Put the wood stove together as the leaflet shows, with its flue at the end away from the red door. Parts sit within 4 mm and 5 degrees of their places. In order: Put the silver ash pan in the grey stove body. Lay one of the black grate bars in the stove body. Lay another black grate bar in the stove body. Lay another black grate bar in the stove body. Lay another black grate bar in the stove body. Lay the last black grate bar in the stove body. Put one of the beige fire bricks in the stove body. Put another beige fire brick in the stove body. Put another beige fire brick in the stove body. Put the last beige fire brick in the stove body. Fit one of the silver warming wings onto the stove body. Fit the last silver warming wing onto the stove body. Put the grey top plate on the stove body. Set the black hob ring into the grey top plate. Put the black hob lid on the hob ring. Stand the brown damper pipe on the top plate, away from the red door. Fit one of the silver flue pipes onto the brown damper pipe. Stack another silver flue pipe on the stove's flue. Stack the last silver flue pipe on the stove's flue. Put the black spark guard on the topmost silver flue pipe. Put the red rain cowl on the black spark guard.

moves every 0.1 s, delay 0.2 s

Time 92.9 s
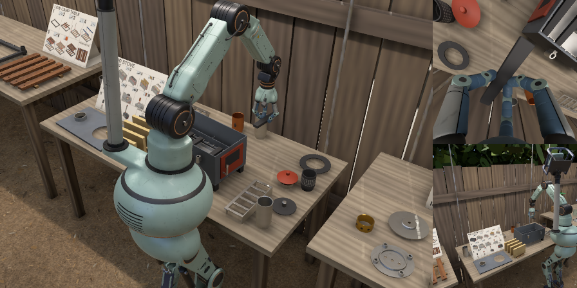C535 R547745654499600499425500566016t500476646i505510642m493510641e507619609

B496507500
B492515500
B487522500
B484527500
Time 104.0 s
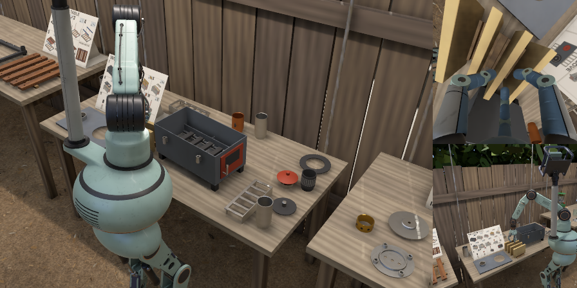C535 R407770685500600500558500582035t500474646i522513647m478513647e417633640

R500502500
hold
hold
Rt500510500i491494500m509495500
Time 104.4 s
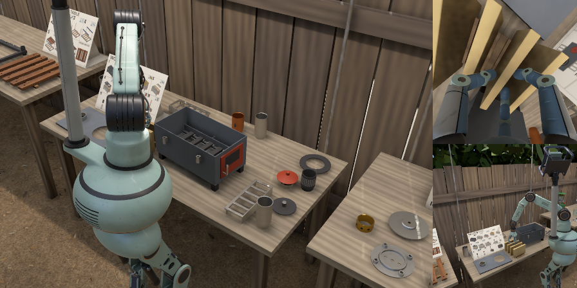C535 R407775685500600500558500582035t500474646i522513647m478513647e417637642

Rt500511500i490494500m510494500
Rt500511501i491494500m509495500
Rt500503498i494496496m505496496
Rt500512492i485490489m514490489
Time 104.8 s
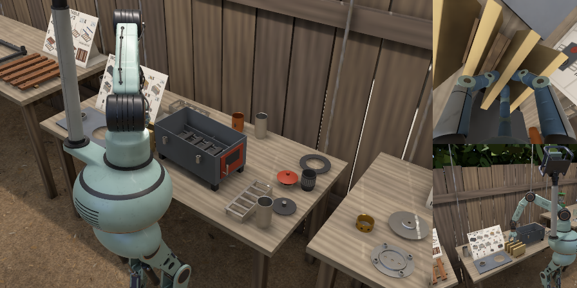C535 R407775685500600500558500582021t500481647i516510648m484510647e417637642

Rt500518488i480486484m520486484
Rt500521488i483487487m517487487
Rt500522487i489487490m512487490
Ri490486491m510486491
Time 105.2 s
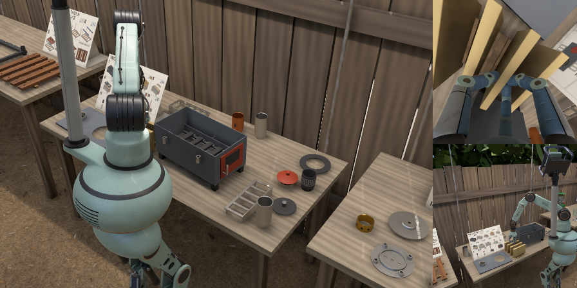C535 R407775685500600500558500582010t500481646i506508642m493508642e417637642

Ri490485491m510485491
hold
Ri491484491m509484491
R500498500
R500490500i492484491m508484491
R500479500
R500470499i493484492m507484492
R500464499
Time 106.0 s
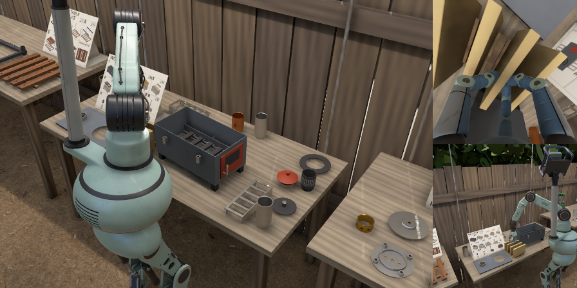C535 R407774685500600500558500582010t500481646i506507642m493507642e417636641

R502454499500501500500i495484492m506484492
R504444499m505484493
R507439499
R511439499499501500500t500524486i496483493m504484493
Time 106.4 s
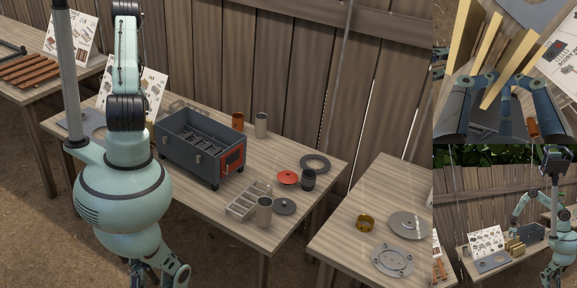C535 R408758685500600501558500581010t500480646i506507642m493507642e418624634

R518440500
R525442500500501500500i497483494m503484494
R537450499500502500500
R546461498499502500500t500524485i498483493m502483494
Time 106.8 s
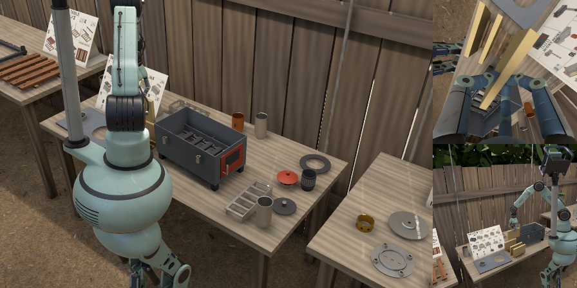C535 R412731685500600500559500581010t500480646i507506642m493506642e422609621

R555476498499502500500
R561489498500502499500
R563497494500502499500t500525485i499484494m502484494
R563499490
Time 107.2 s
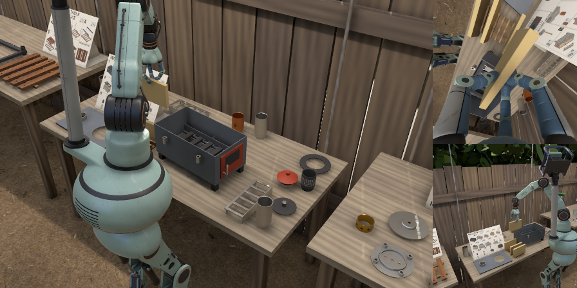C535 R431714684499600500561500579010t500479645i507506642m493506642e431602612

R561500484500501499500
R560500479500502499500
R557500473
R554500469500502500500
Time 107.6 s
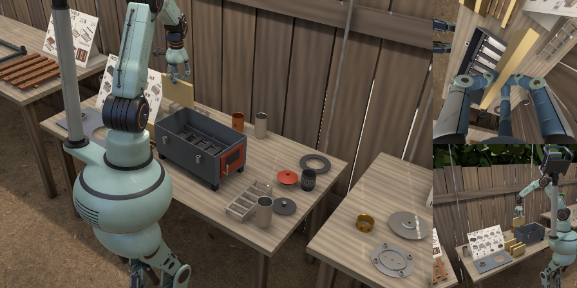C535 R459713680500600501563500578010t500479645i507506642m493506642e441602609

R552500465
R550502463499502499500
R549508461
R546516463500501499500
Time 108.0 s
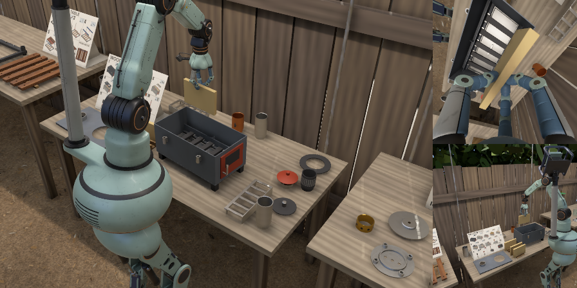C535 R483714667499600501565500576010t500479645i507506642m493506642e450600603

R535528472500502499500t500526485i499484495m501484495
R522537483
R511539492
R503537498
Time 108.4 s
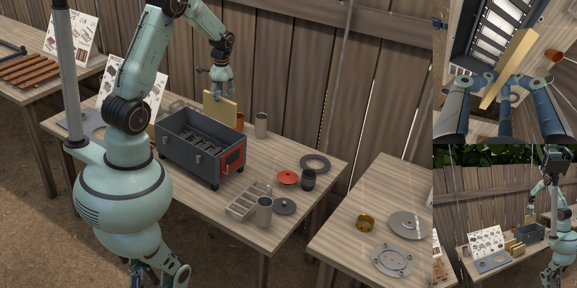C535 R502721652500600501567499574010t500479645i507506642m493506642e459602600

R500535500
R499533500500500500500
R499530500
R500525501
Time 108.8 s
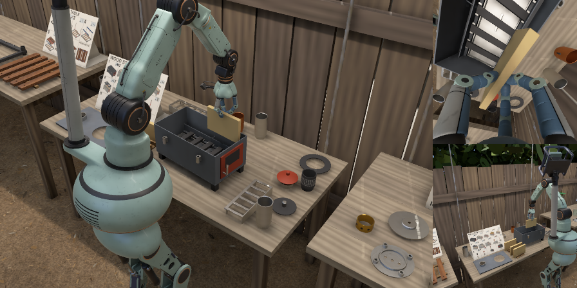C535 R505738650500600501567499574010t500480645i507506643m493506642e466610606

R500513501
R500504500
hold
hold
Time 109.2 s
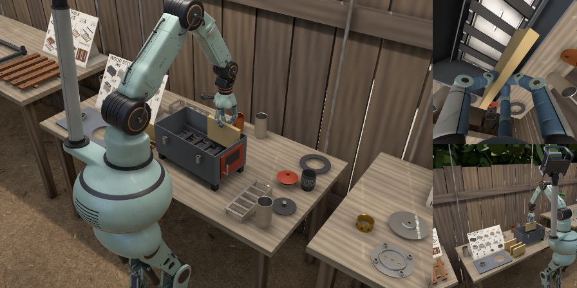C535 R505748650500600501567500574010t500480645i507506643m493506642e470615611

hold
R501499499
R503500498501500499500
R505500498
R505500498501500499500
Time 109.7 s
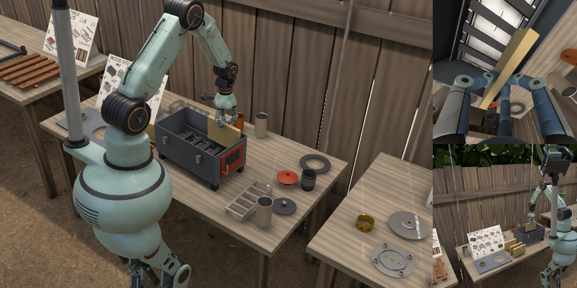C535 R506748650500600501567499574010t500480645i507506643m493506642e470615610

R504500500500500499500
R504500502
R504501504
R504501504
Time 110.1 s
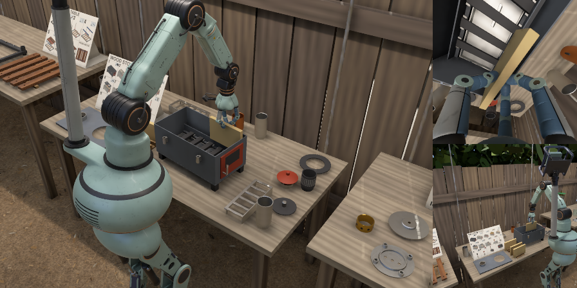C535 R507749649502600502567498574010t500480645i507506643m493506642e470616610

R503501504
R503500504
R503500504
R503500503
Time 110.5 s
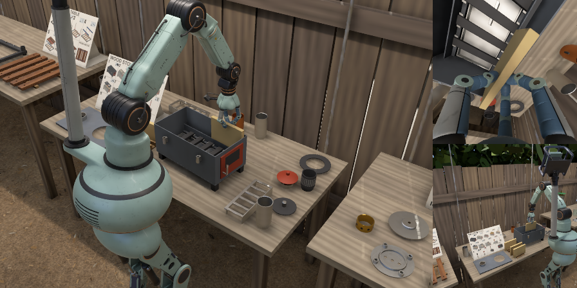C535 R509749651502600502567498574010t500480645i507506643m493506642e471617611

R503502503
R502503502
R501504501
R501504500
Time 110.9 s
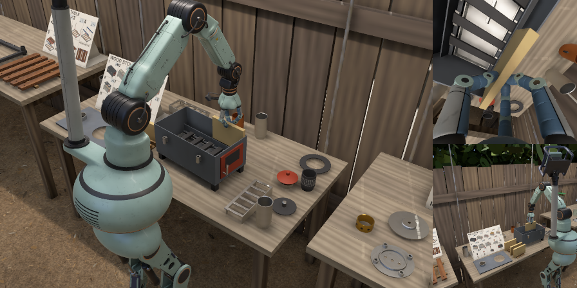C535 R510750653502600502567498574010t500480645i507506643m493506642e472618612

R500504500
R500504500
R500505500
R500505500
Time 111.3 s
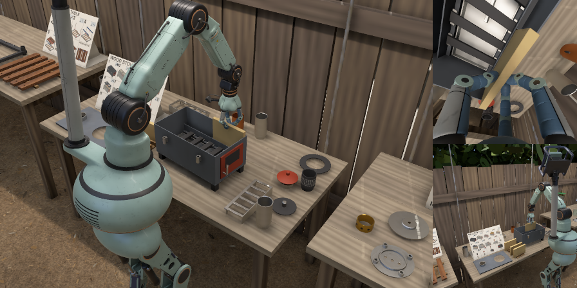C535 R511752653502600502567498574010t500480645i507506643m493506642e473620613

hold
hold
hold
R500500500t500515492i499492497m501492497
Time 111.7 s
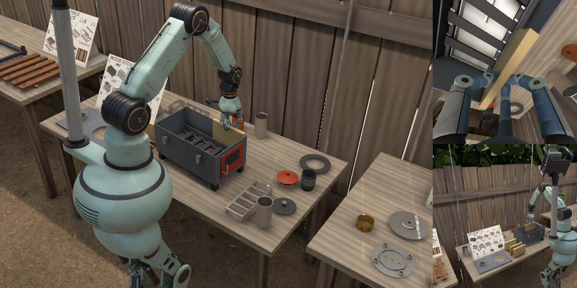C535 R511754653502600502567498574010t500480645i507506643m493506642e474621613

Rt500501500i500499500m500499500
R500500500t500498500i502501500m498501500
Rt500497500i504502500m496502500
Rt500498499
Rt500499500i507503501m493503501
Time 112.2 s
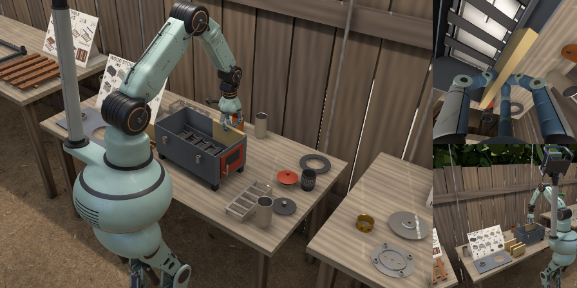C535 R511754653502600502567498574014t500476646i508507643m492507643e474621614

Rt500501501i508504503m492504503
Rt500500501i508504503m492504503
R500495500i507503503m493503503
R500484500i506503502
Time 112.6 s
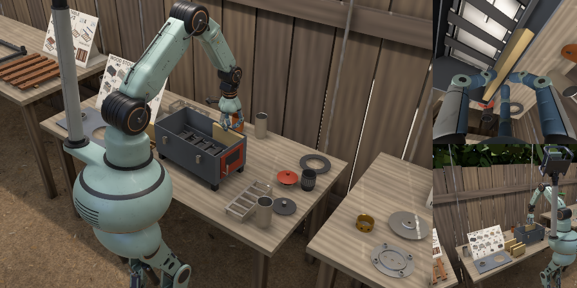C535 R511754653502600502567497574024t500476646i515510644m485510644e474621613

R500475500i503501501
R499474499
R500481499
R500491500
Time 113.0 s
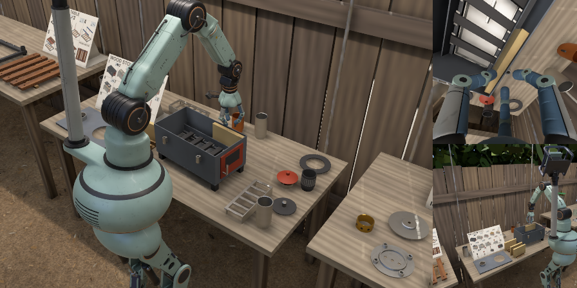C535 R511746653502600502567497574033t500476646i521512646m479512646e471617611

hold
hold
hold
R488500506t500499500i501501500m498501500
R474500513
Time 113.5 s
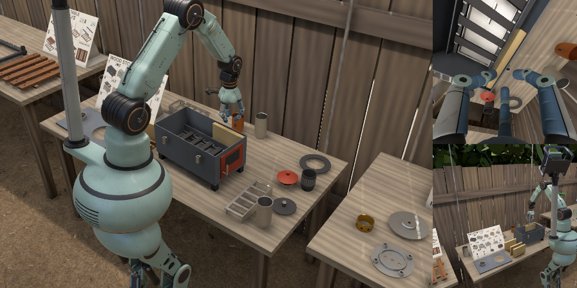C535 R510743653502600502567498574033t500475646i521512646m479512646e470614609

R458500520500499500500t500499500
R447501524500498500500i501500500
R442501527500498500500
R441502527500498501500
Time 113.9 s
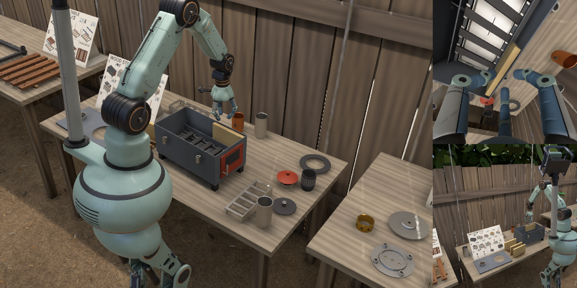C535 R500743658502600502567498575035t500475646i522513646m477513646e464613612

R441503527500498501500
R442504527500498501500
R441504528500498501500
R441506528500497501500
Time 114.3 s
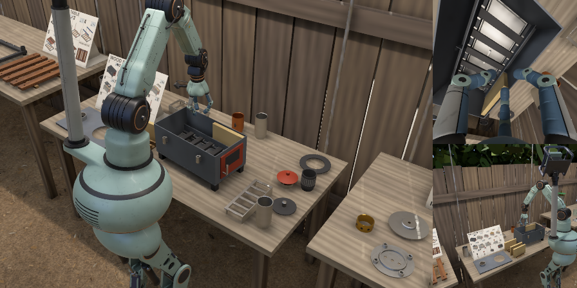C535 R474744669502600501564498577036t500474646i522513646m477513646e452612618

R441508528
R441509527500498501500
R442512527500498501500
R443517527500498501500
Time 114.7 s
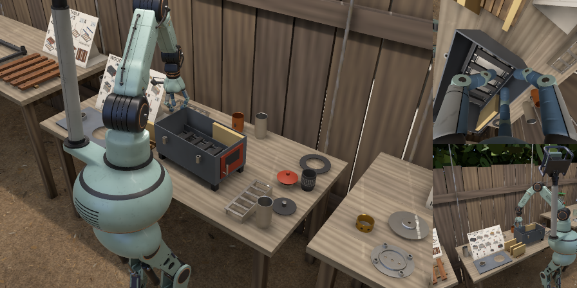C535 R448746681502600501562498579036t500474646i522513646m477513646e439616626

R446524525500498501500
R454529522501497501500
R469530515
R486525507500499501500
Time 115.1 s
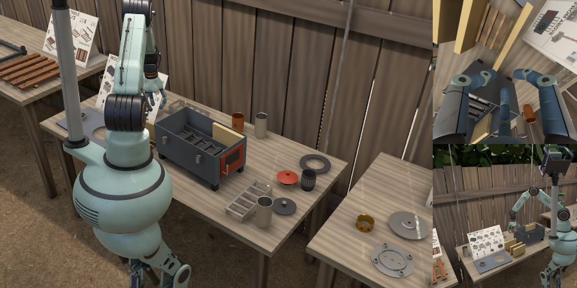C535 R426752691501600500560499580036t500474646i523513646m477513646e426625635

R496515502
hold
hold
hold
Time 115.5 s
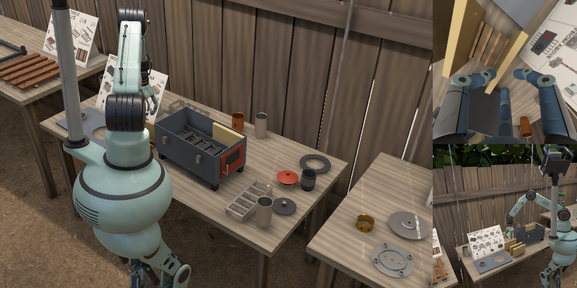C535 R415764697501600500558500582036t500474646i523513646m477513646e421634641

R501511499
R502522499501500501500
R501525499
R500523500
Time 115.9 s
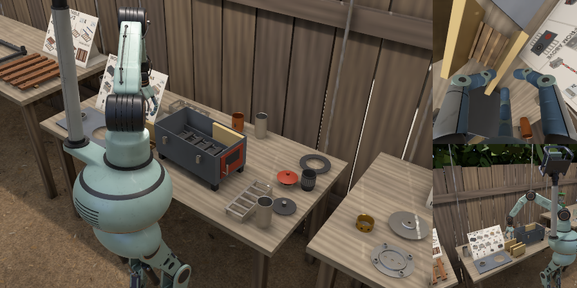C535 R415766696500600500557500582036t500474646i523513646m477513646e421635642

R500514500
hold
hold
hold
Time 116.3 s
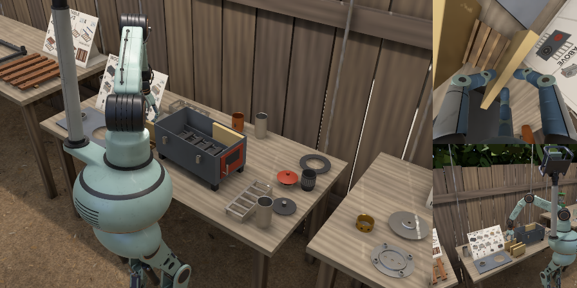C535 R415775696500600501558500582036t500474646i523513646m477513646e422642644

Rt500506500i495497500m505497500
Rt500512500i490494500m510494500
Rt500511500i490494500m510494500
Rt500502498i497498498m503498498
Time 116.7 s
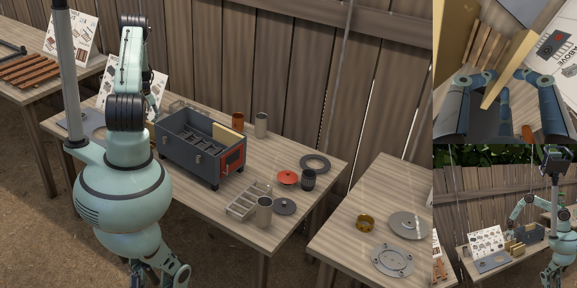C535 R415775696500600501558500582030t500478647i520512647m479512647e422642644

Rt500509494i489492492m511492492
Rt500518489i480487485m519487485
Rt500522487i479485484m521486484
Rt500524487i484485488m516486489
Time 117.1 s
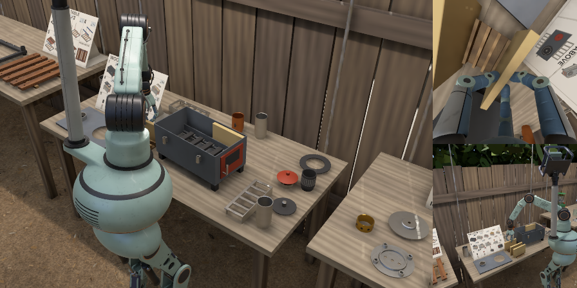C535 R415775696499600501558500582016t500481646i512509644m488509644e422642644

Rt500524487i489485491m511486492
Ri490484491m510485492
Rm509484491
R500497500
R500489500t500523487i491483490m508484491
R500479500
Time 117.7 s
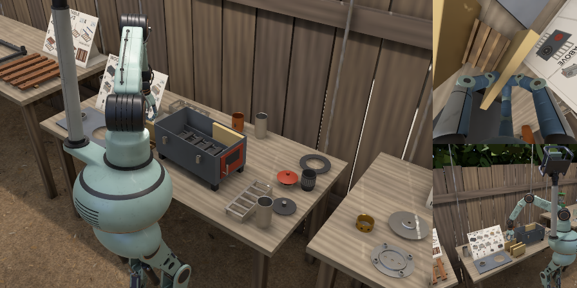C535 R415775696499600501558500582010t500481646i506508642m494508642e422642644

R500470500i492483491m507483492
R500464499
R502454500499501500500t500524486i493483491m506483492
R503445501
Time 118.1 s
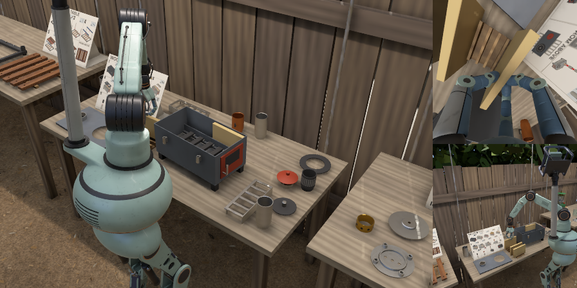C535 R415765696499600501558499582010t500481646i506507642m494507642e422636642

R506441501500502500500t500525486i494482492
R510440501i495482492m505483492
R518442503500502500500
R527447505t500526485i496482492m504483493
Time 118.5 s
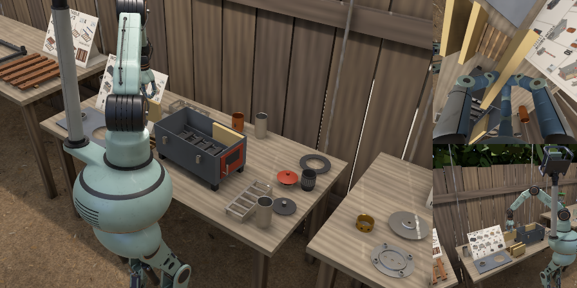C535 R417742697500600501559499581009t500481646i507507642m493507642e423622633

R540462507499502500500
R552476508499503500500i497482493m502482494
R559490503500503499500
R559497495500502499500
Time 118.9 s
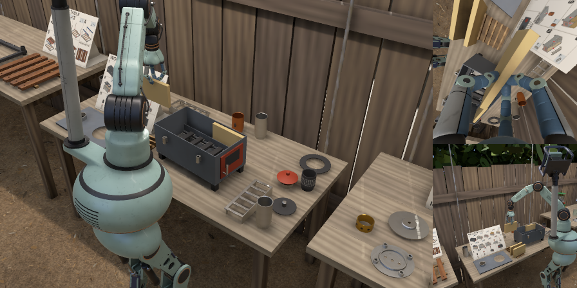C535 R431722699499600501561500579010t500481646i507507642m493507642e429613625

R557500482500502500500
R554500471500502500500
R547501462500502499500
R542504458500503499500
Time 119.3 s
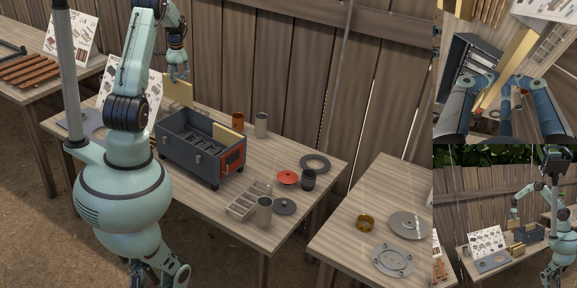C535 R457721695499600501564500577010t500481646i507507642m493507642e440612622

R532514465t500527484i498482494
R524524474500502499500
R512530487
R504532496
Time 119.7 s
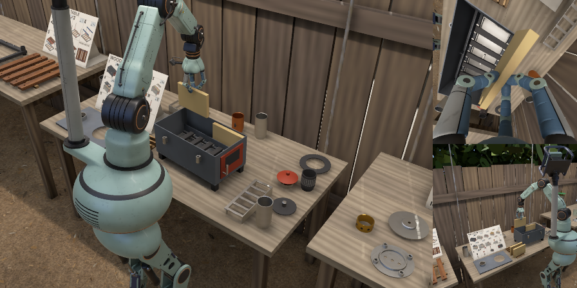C535 R473725679500600502567499575010t500481646i507507643m493507643e448607614

R500534500
R499533501
R499529500
R500523500
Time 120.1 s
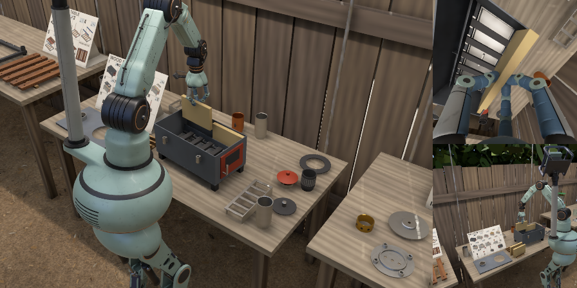C535 R475739677500600501567499574010t500481646i507507643m493507643e452613619

R500512500
R500503500
hold
Rt500527483m501482494
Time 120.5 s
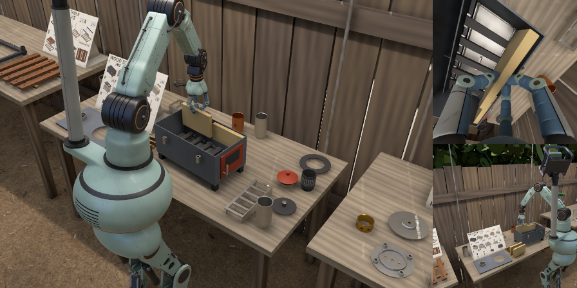C535 R475748677500600502567499574010t500481646i507507643m493507643e454618623

hold
R499499502
R497500503
R497501504
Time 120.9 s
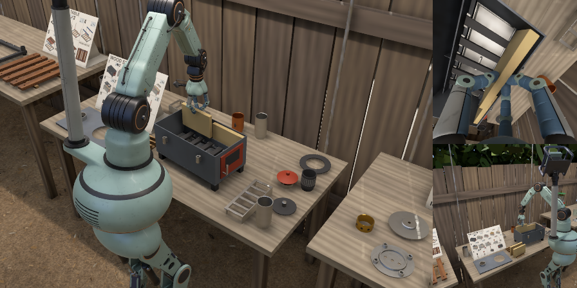C535 R475748677500600502567499574010t500480646i507507643m493506643e454618624

R498501504
R500501504
R502500504
R503500504
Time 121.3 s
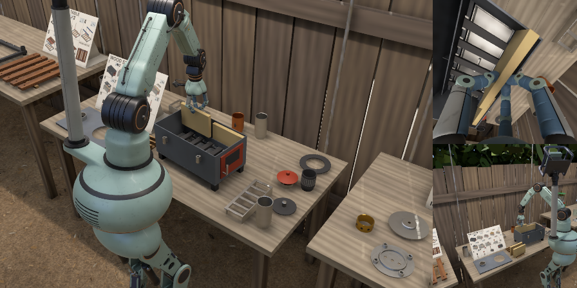C535 R474748679500600502567499574010t500480646i507506643m493506643e453619624

R504500504
R504501504
R504501504
R503501504
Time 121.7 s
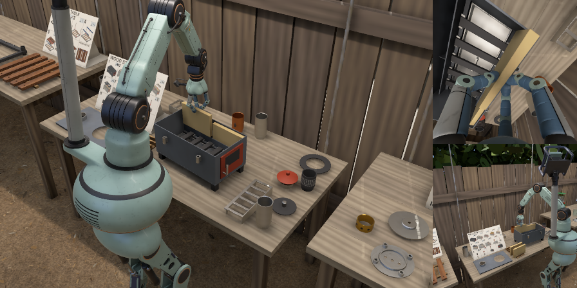C535 R476749681500600502567499574010t500480646i507506643m493506643e454620625

R503500503
R503501503
R502503502
R501504501
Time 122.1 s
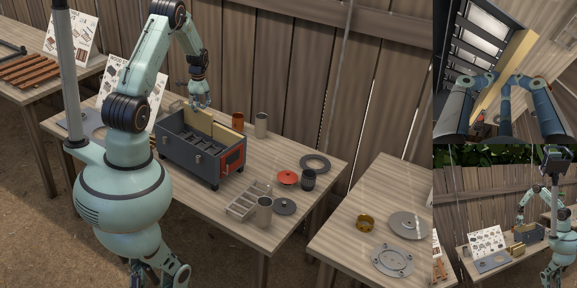C535 R477749682500600502567499574010t500480646i507506643m493506643e454622626

R500504500
R500505500
R500505500
R500504500
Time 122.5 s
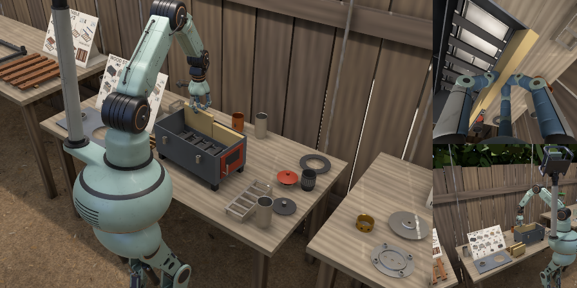C535 R478751682500600502567499574010t500480646i507506643m493506643e455623627

R500504500
hold
hold
hold
